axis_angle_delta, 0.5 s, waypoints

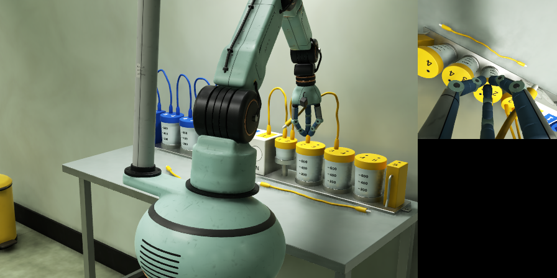R 551 140 209, 7 -6 -100, 4 100 -6, 6, tips 0 -11 146, 9 6 147, -9 6 146. Base. Camera -970 -802 676, 72 64 -27, 67 -75 0

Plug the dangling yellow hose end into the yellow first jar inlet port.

position: -3.6 0.7 -0.5; rotation: 0.38 0.66 0.65 7.1; gripper: 0.6; thumb: 0.0 0.0 0.0; index: 0.0 0.0 0.0; middle: 0.0 0.0 0.0
base: 0.0 0.0 0.0
